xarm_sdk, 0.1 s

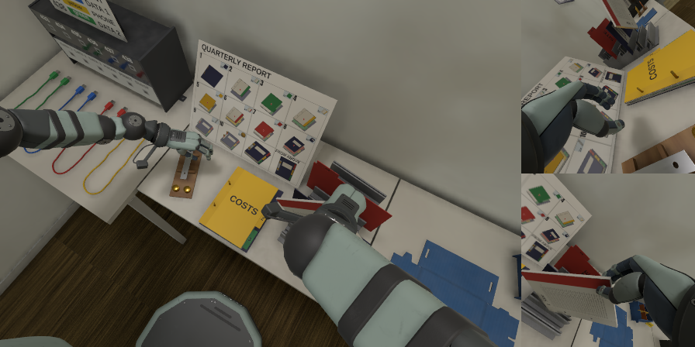R 514 -180 313, 11 2 -99, 97 -21 10, 1, tips 12 32 104, 20 45 105, 6 45 105, -8 36 47. L 564 205 98, 14 -27 -95, -47 83 -31, 30, tips 12 -18 104, 20 -61 105, 5 -61 105, -9 -34 55. Base. Camera 307 -150 841, 36 22 -91, 48 -87 -2
right.set_servo_cartesian([513.7, -180.4, 313.1, 174.3, -2.2, 78.3])
right.set_gripper_position(9)
right.move_thumb(12.4, 31.9, 103.9)
right.move_index(19.5, 45.4, 105.1)
right.move_middle(5.9, 45.3, 105.5)
right.move_ring(-8.2, 35.7, 46.9)
left.set_servo_cartesian([563.7, 204.9, 97.5, -162.2, -0.7, -151.0])
left.set_gripper_position(320)
left.move_thumb(12.4, -17.7, 104.3)
left.move_index(19.8, -60.8, 105.4)
left.move_middle(5.2, -60.6, 105.2)
left.move_ring(-8.6, -33.6, 55.2)
base.move(0.0, 0.0, 0.0)

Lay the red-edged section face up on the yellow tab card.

right.set_servo_cartesian([513.8, -180.2, 313.2, 174.3, -2.2, 78.3])
right.set_gripper_position(0)
right.move_thumb(14.5, 49.4, 96.4)
right.move_index(17.8, 37.0, 101.6)
right.move_middle(4.1, 36.5, 100.3)
right.move_ring(-8.2, 35.7, 46.8)
left.set_servo_cartesian([563.6, 205.1, 97.3, -162.1, -0.7, -151.0])
left.set_gripper_position(322)
left.move_thumb(12.3, -17.7, 104.6)
left.move_index(19.7, -60.4, 105.5)
left.move_middle(5.2, -60.7, 105.3)
left.move_ring(-8.6, -33.6, 55.1)
base.move(0.1, 0.1, 0.0)
